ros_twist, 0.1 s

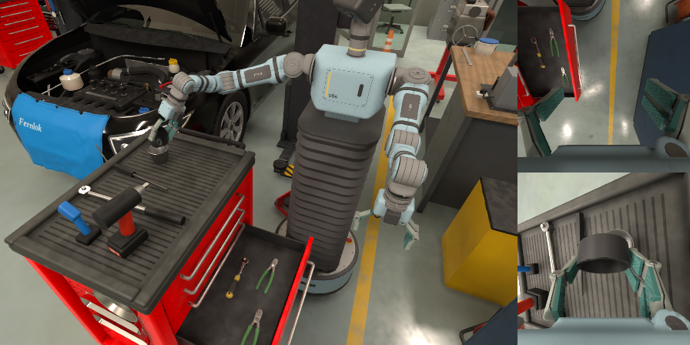R 408 -621 1069, 32 -40 -86, -91 11 -39, 73. L 553 212 1049, 0 0 -100, 0 100 0, 120. Camera 1159 96 1707, -71 -29 -64, -39 92 1

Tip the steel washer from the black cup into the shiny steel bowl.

right_twist: {linear: {x: -0.005, y: -0.005, z: 0.002}, angular: {x: -0.03, y: 0.05, z: -0.02}}
right_gripper: {position: 0.064}
left_twist: {linear: {x: 0.000, y: 0.000, z: 0.000}, angular: {x: 0.00, y: 0.00, z: 0.00}}
left_gripper: {position: 0.120}
